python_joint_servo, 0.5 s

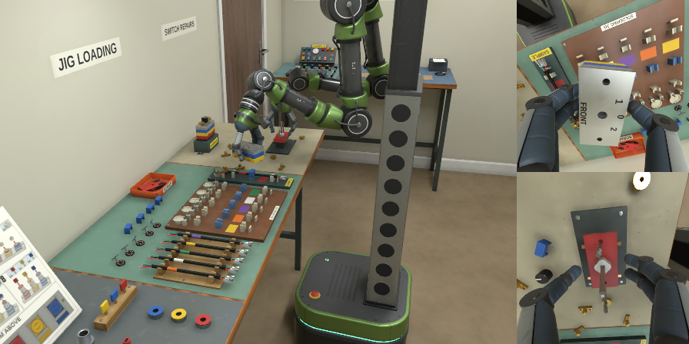R joints -24 -22 124 -15 -65 -157, 371 -120 78, 0 0 -100, -100 -5 0, 61, tips 0 -40 145, 12 38 146, -12 39 147. L joints 25 -15 136 -27 -90 -144, 337 396 174, -1 1 -100, 37 93 1, 42, tips 0 29 145, 12 -30 146, -12 -30 146. Torso joints 704. Base. Camera -155 1704 743, 30 -86 -41, -95 -32 -2
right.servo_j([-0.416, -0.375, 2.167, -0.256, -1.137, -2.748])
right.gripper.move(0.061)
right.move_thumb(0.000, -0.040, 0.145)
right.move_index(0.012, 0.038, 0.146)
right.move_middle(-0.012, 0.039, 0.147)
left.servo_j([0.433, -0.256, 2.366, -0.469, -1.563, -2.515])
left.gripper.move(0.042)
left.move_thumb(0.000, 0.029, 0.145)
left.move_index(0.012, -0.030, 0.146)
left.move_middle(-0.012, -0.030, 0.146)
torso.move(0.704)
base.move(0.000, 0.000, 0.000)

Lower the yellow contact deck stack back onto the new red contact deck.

right.servo_j([-0.300, -0.330, 2.391, -0.246, -1.400, -2.800])
right.gripper.move(0.063)
right.move_thumb(0.000, -0.041, 0.145)
right.move_index(0.012, 0.039, 0.146)
right.move_middle(-0.012, 0.040, 0.147)
left.servo_j([-0.058, -0.239, 2.345, -0.508, -1.600, -2.441])
left.gripper.move(0.028)
left.move_thumb(0.000, 0.008, 0.139)
left.move_index(0.012, -0.012, 0.141)
left.move_middle(-0.012, -0.013, 0.142)
